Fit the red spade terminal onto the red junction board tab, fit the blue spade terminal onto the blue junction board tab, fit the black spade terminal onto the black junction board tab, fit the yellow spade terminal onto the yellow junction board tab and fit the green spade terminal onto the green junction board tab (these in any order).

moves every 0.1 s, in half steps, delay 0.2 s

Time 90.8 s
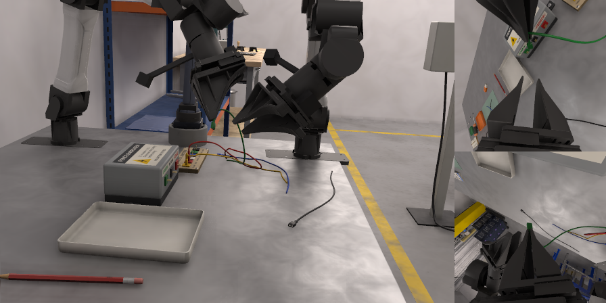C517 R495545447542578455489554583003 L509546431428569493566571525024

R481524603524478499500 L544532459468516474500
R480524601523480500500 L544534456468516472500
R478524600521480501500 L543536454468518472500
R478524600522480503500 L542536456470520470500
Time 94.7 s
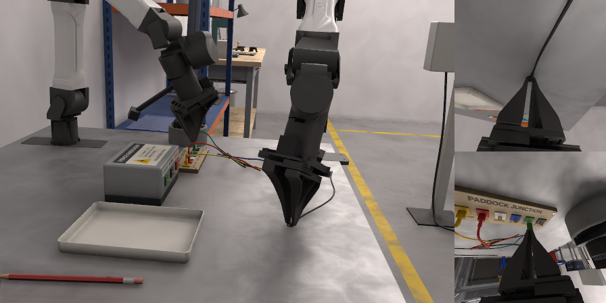C517 R485571497543588520458499591003 L528579409474590466582502443009

R322634541517504585500 L498506501
R319632540516504586500 L500482497500500500500
L501456494
L498444494497500500500
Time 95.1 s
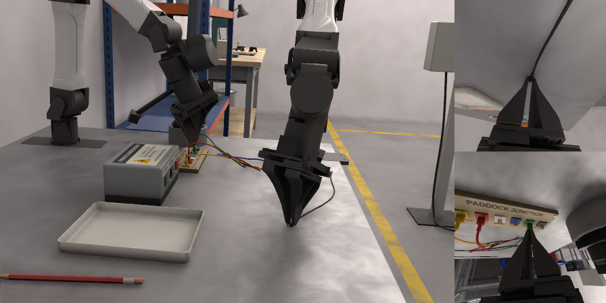C517 R484574498540589521458497591003 L528578409474590466582502443009

R325614538 L496444495
R341606536514504575500 L500460497
R359596530513504566500
R379586527509502558500
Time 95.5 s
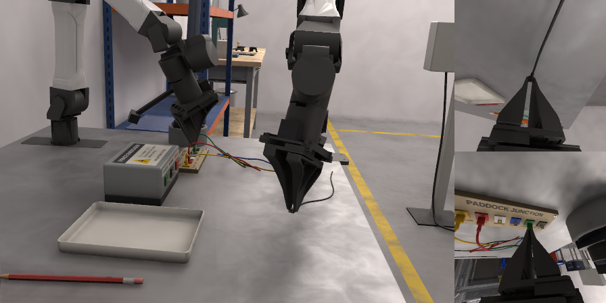C517 R484573498541589521459497591003 L528570409474590465582501443009

R399574522508502550500
R423558514506502538500
R446546511504502528500
R470526508502500516500
R494502499500500503500
R515476493497500490500
R535456490494498479500
R538450491493498478500
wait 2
R520476493497500490500 L500486497504496505500
R504494499500500497516 L503480498510490510500
R504498502 L501474502518484517500
R504498502500498497500 L500472507523478520500
